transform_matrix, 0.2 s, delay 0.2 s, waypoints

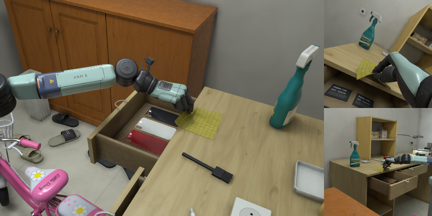R 682 -305 164, 22 -51 -83, 0 -85 53, 0, tips 14 38 126, 24 47 125, 6 49 127, -10 41 58, -22 41 53. Camera -26 -498 720, 73 30 -61, 42 -91 6
matrix: 0.975 -0.004 0.224 0.682 0.115 -0.850 -0.515 -0.305 0.193 0.527 -0.828 0.164; gripper: 0.000; thumb: 0.014 0.038 0.126; index: 0.024 0.047 0.125; middle: 0.006 0.049 0.127; ring: -0.010 0.041 0.058; little: -0.022 0.041 0.053

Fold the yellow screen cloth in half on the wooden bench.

matrix: 0.974 0.003 0.228 0.682 0.044 -0.983 -0.178 -0.358 0.224 0.184 -0.957 0.178; thumb: 0.016 0.050 0.122; index: 0.023 0.043 0.123; middle: 0.006 0.043 0.124; ring: -0.010 0.042 0.058; little: -0.021 0.040 0.054
